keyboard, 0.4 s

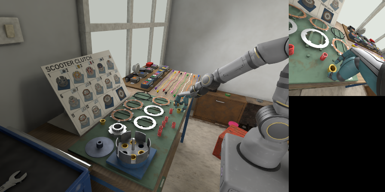R 216 423 721, -14 99 -10, -56 0 83, 19, tips 13 17 105, 13 61 105, 6 37 62. Base. Camera 1279, 3 45 89, 100 -7 0

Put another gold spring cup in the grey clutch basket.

> f4 x12 thumb 0 5 0 index 0 -5 0
